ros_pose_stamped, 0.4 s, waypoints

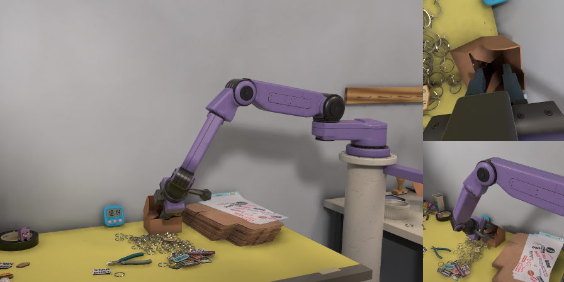R 558 -214 70, -9 -80 -59, -8 -59 80, 32. Camera 1120 1184 497, -45 -88 -15, -89 45 2
pose: {position: {x: 0.5581, y: -0.2136, z: 0.0703}, orientation: {x: 0.891, y: -0.053, z: -0.023, w: 0.450}}
gripper: {position: 0.0316}

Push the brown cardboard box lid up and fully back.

pose: {position: {x: 0.5577, y: -0.2172, z: 0.0740}, orientation: {x: 0.889, y: -0.054, z: -0.022, w: 0.454}}
gripper: {position: 0.0458}
